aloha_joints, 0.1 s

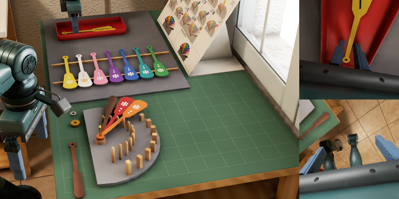R joints 107 45 -88 115 -73 98 -109, 385 -158 196, 0 0 -100, 0 -100 0, 110. L joints 98 110 -104 79 88 -84 -8, 212 696 27, -1 1 -100, 37 -93 -1, 22. Torso joints 247. Base. Camera 715 -800 808, -12 81 -58, 99 15 0
[1.718, 1.912, -1.817, 1.379, 1.533, -1.459, -0.143, 0.20, 1.874, 0.782, -1.531, 2.005, -1.267, 1.706, -1.894, 1.00, 0.247, 0.000, 0.000, 0.000]

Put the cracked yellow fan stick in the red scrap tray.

[1.755, 1.919, -1.764, 1.390, 1.503, -1.545, -0.140, 0.20, 1.875, 0.782, -1.531, 2.004, -1.266, 1.706, -1.894, 1.00, 0.247, 0.000, 0.000, 0.000]
